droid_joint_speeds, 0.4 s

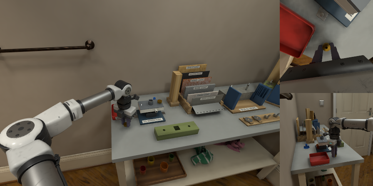R joints -26 98 92 95 82 87 -11, 739 -201 818, 0 0 -100, -85 -53 0, 25. Torso joints 528. Camera 250 -40 1341, 75 -38 -54, -45 -89 0

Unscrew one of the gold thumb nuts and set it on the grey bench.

[0.00, 0.00, 0.00, 0.00, 0.00, 0.00, 0.00, 0.62, 0.000]
